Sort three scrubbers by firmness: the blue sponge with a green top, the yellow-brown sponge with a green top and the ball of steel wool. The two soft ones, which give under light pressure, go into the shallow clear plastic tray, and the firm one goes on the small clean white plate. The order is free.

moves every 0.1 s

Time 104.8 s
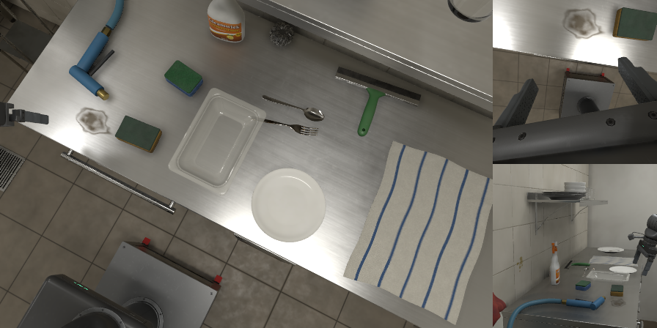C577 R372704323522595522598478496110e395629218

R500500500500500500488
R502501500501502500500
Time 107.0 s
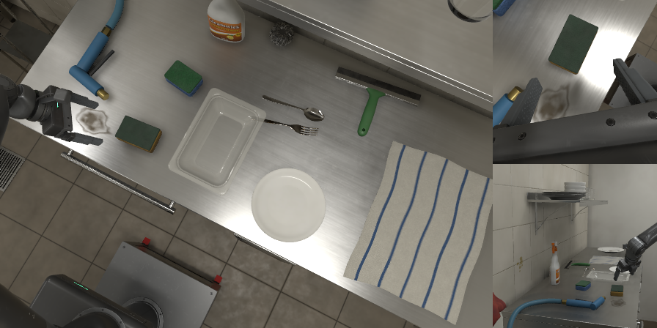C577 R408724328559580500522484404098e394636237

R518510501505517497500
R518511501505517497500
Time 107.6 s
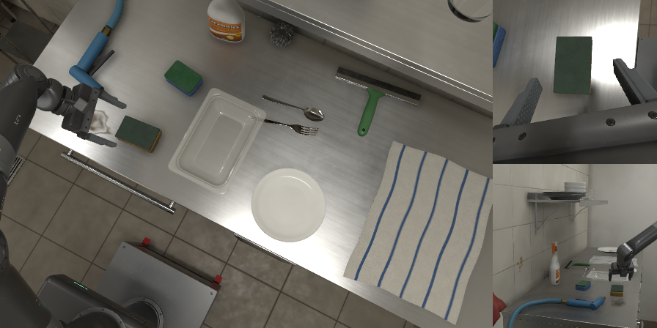C577 R418731329562577486483496402098e394642247

R511508501504512498500
R508507501503510498500
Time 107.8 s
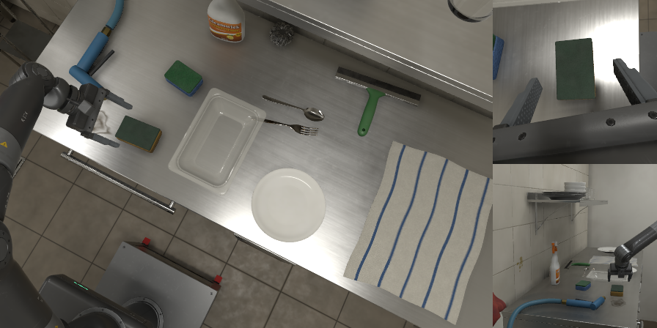C577 R421732329562577483475499403098e394643249

R507504500502508499500
R504503500501505499500
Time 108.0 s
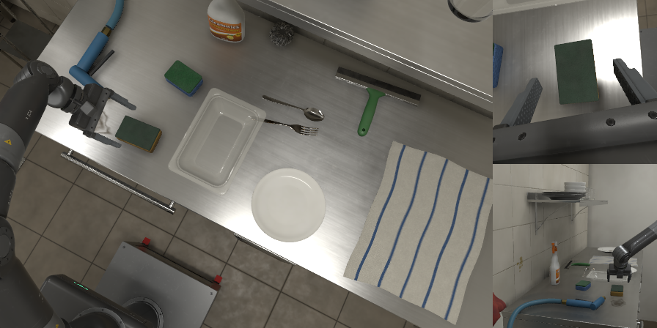C577 R422733329561577480470500405098e394644251

hold
hold
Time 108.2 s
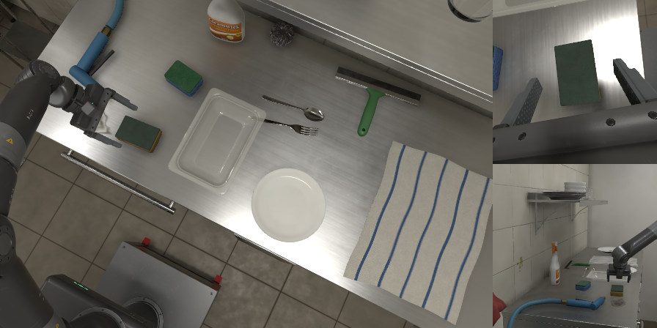C577 R422734329561576480469500405098e395645251

hold
hold
R502507500
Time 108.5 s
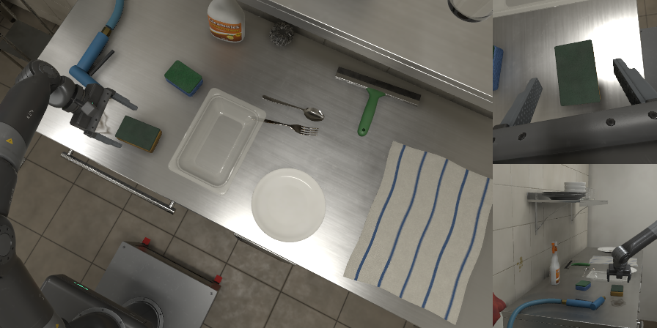C577 R422734329561576480469500405098e395645251

R505515499500500501500
R508522499
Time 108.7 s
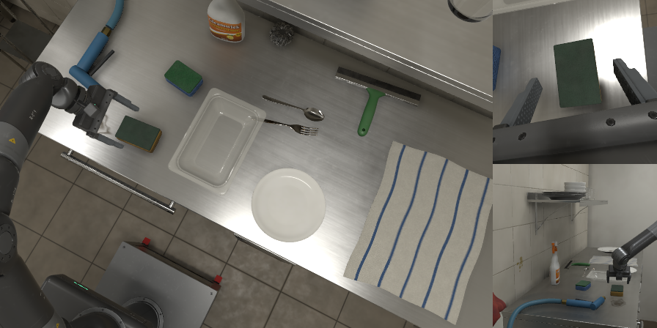C577 R423737329561577480469500405098e395645252

R509525499
R508526499500499500500
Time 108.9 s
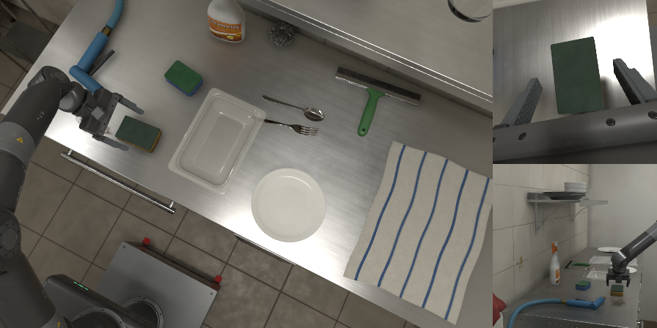C577 R425742329561577480469500405098e396647254

R506522499
R504517498
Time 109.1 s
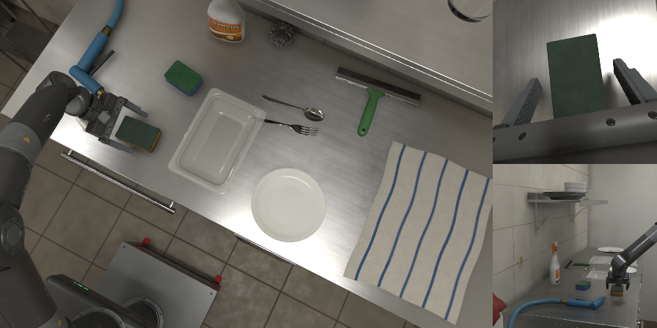C577 R426747329561577480470500405098e396648256

R503512499
R501506500
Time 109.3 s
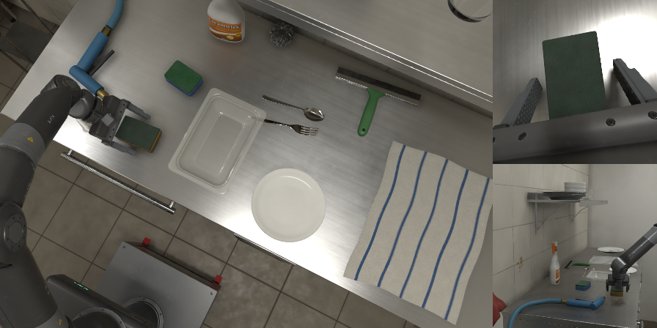C577 R427750328561577480470500405098e396649257

hold
hold
R500499500500500500460
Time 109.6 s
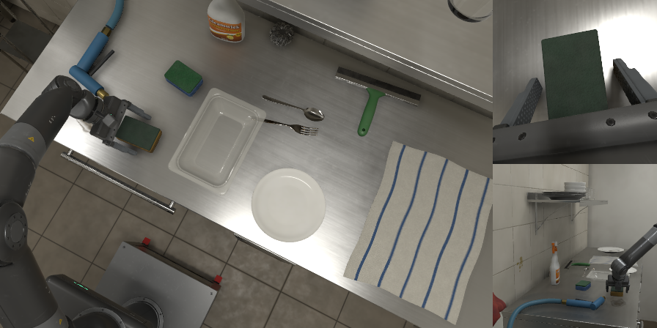C577 R427750328561577480470500405098e396649257

R500499500500500500460
R500500500500500500460
hold
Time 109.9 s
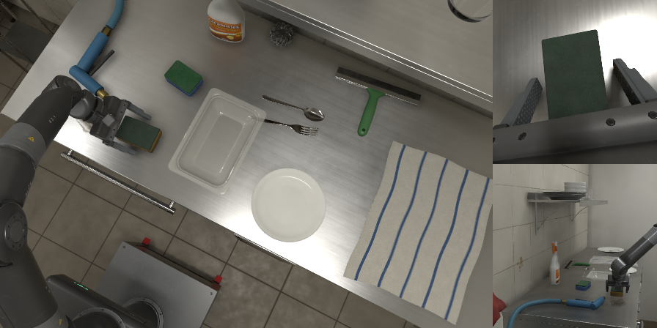C577 R427750329561577480470500405098e396649257

hold
R500499500500500500460
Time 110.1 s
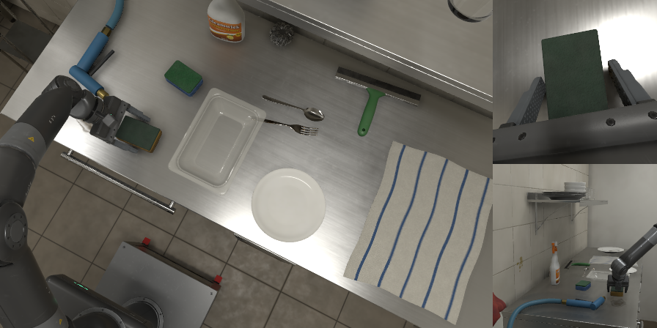C577 R427750329561577480470500405081e396649257

R500499500500500500463
hold
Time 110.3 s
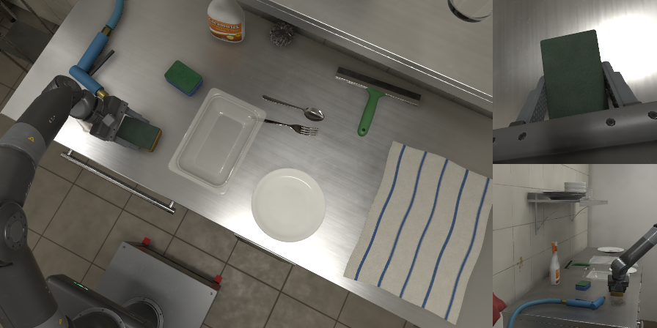C577 R427750329561577480470500405065e396649257

hold
hold
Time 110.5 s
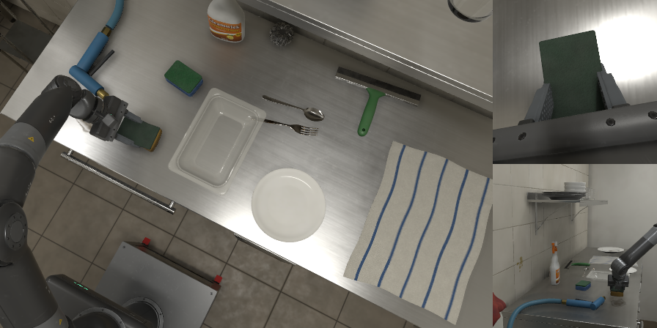C577 R427750329561577480470500405049e396649257

hold
R500500499500500500493
